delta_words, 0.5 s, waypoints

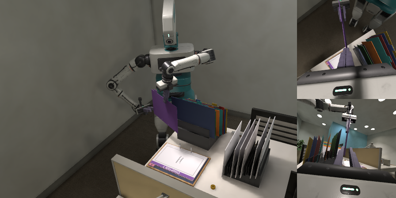R -81 988 1559, 46 -42 -78, -86 0 -51, 20. L 24 820 1386, -11 97 21, 86 -1 51, 0. Base. Camera 1891, -5 50 87, 99 11 0

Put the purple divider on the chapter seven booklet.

R right 0 L right 2 down 11 near 4 tipnear 2 close 1 B500500500
